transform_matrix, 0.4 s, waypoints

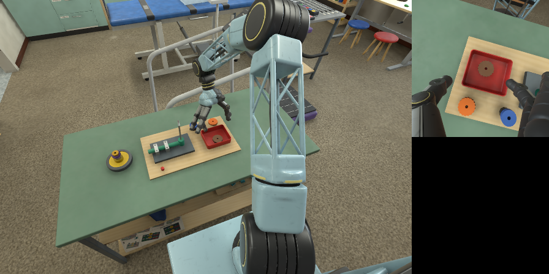R 664 -117 892, -44 -7 -89, -24 97 4, 119, tips 0 -74 176, 30 125 157, 0 68 178, -30 124 157. Base. Head -20 50. Camera 12 177 1629, 60 -22 -77, -34 -94 0
matrix: -0.864 -0.241 -0.443 0.664 -0.232 0.970 -0.074 -0.117 0.447 0.039 -0.893 0.892; gripper: 0.119; thumb: 0.000 -0.074 0.176; index: 0.030 0.125 0.157; middle: 0.000 0.068 0.178; ring: -0.030 0.124 0.157
base: 0.000 0.000 0.000
head: -0.349 0.874

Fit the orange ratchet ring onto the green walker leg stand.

matrix: -0.893 0.081 -0.443 0.694 0.060 0.996 0.061 -0.124 0.446 0.028 -0.894 0.887; gripper: 0.091; thumb: 0.000 -0.062 0.176; middle: 0.000 0.051 0.178; ring: -0.030 0.124 0.158
head: -0.348 0.874
